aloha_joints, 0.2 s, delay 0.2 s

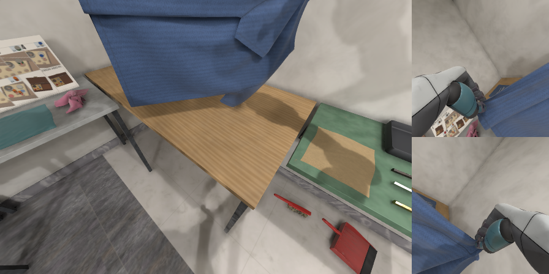R joints 132 58 -58 93 70 -66 15, 872 -353 496, 50 2 -87, 83 29 48, 0, tips 20 48 154, 29 63 155, 7 61 155. L joints 155 54 -80 121 57 -97 72, 711 227 495, 46 12 -88, -85 -23 -48, 0, tips 22 -46 154, 30 -64 155, 6 -61 153. Torso joints 291. Base. Head -3 48. Camera 254 -4 459, 67 -3 -74, -5 -100 0
[2.706, 0.951, -1.395, 2.110, 0.999, -1.688, 1.264, 0.00, 0.022, -0.046, 0.154, 0.030, -0.064, 0.155, 0.006, -0.061, 0.153, 2.301, 1.009, -1.012, 1.626, 1.216, -1.144, 0.264, 0.00, 0.020, 0.048, 0.154, 0.029, 0.063, 0.155, 0.007, 0.061, 0.155, 0.291, 0.000, 0.000, 0.000, -0.052, 0.837]

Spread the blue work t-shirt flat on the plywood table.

[2.635, 1.001, -1.263, 2.051, 0.990, -1.578, 1.079, 0.00, 0.025, -0.076, 0.141, 0.029, -0.041, 0.145, 0.007, -0.054, 0.149, 2.363, 1.034, -1.005, 1.756, 1.119, -1.248, 0.448, 0.00, 0.025, 0.080, 0.140, 0.028, 0.043, 0.146, 0.007, 0.051, 0.149, 0.291, 0.000, 0.000, 0.000, -0.053, 0.837]
